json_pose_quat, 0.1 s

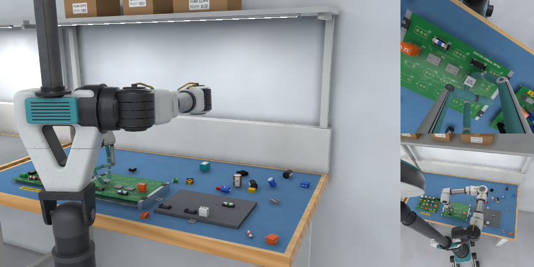R 401 15 58, 1 0 -100, 36 93 0, 49, tips 0 53 154, 18 8 202, -17 9 201. Base. Camera -1000 -470 599, 97 8 -25, 8 -100 -2
{"arm": {"position": [0.401, 0.015, 0.058], "rotation": [0.003, 0.184, 0.983, 0.001], "gripper": 0.049, "thumb": [0.000, 0.053, 0.154], "index": [0.018, 0.008, 0.202], "middle": [-0.017, 0.009, 0.201]}, "base": [0.000, 0.000, 0.000]}

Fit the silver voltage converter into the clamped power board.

{"arm": {"position": [0.399, 0.015, 0.054], "rotation": [0.000, 0.184, 0.983, -0.002], "gripper": 0.033, "index": [0.012, 0.007, 0.200], "middle": [-0.011, 0.008, 0.200]}}
